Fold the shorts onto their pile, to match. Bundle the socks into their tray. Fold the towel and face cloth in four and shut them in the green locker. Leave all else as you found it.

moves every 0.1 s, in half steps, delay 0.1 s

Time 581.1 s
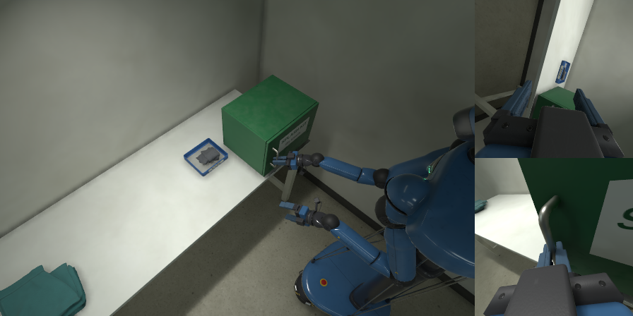C553 R551821485409536523525500597012e676791438 L556816408424545547461411524085e662793328

hold
R495502508
hold
hold
R495502506502502500520
R498500504
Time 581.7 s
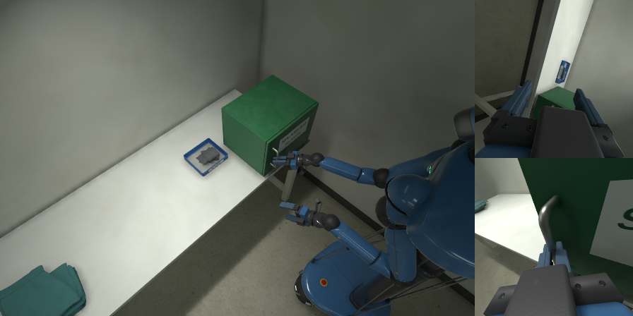C553 R551821485409536523525500597012e675791438 L557816407424545547461411524085e662793328

R512494501
R531486495
R545480488
R551478486500500500506
R557482487498502496500
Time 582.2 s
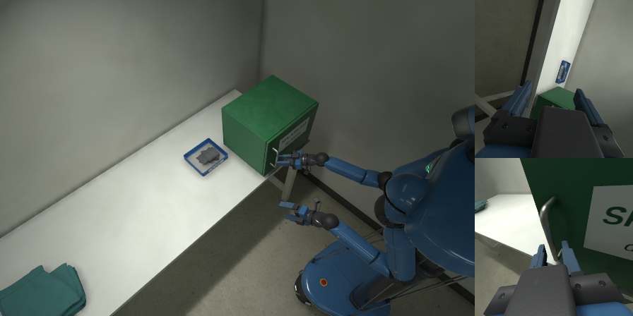C553 R561817483410537524525500597038e684796434 L556816408424545547461411524085e662793329

R561488489499506492517
R565492492497508490500
R569494494495510488519
R571494494497510488500
R569494494497508490515
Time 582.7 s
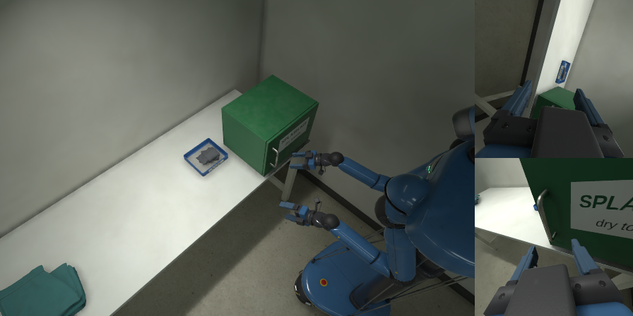C553 R580815480417547529533499594077e698801428 L556816408424545546461411524085e662793328

R564496498497508490500
R558500499497508490510
R552502501497508492500
R544500500497506492500
R526500500
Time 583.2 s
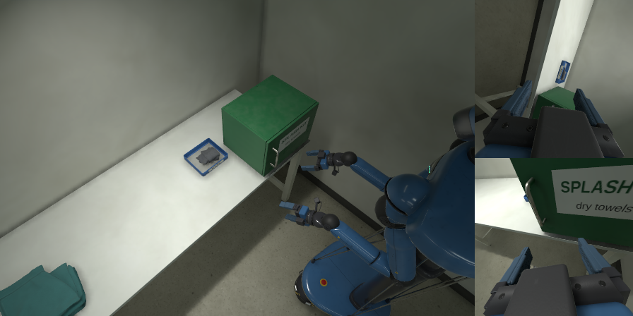C553 R595815480423554533539499592094e707803424 L556816408424545546461411524085e662793328

hold
R500500500
hold
hold
hold
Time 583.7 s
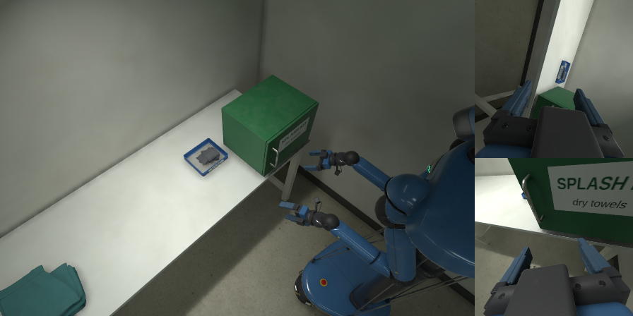C553 R595815480423554533539499592094e708803423 L556816408424545546461411524085e662793328

hold
R498500500
hold
hold
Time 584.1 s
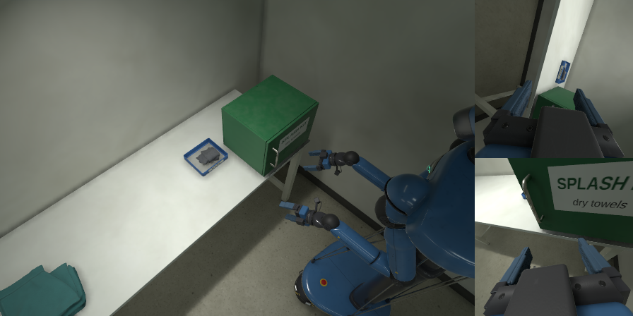C553 R595815480423554533539499592094e708803423 L556816408424545546461411524085e662793328

hold
hold
hold
hold
hold
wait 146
done
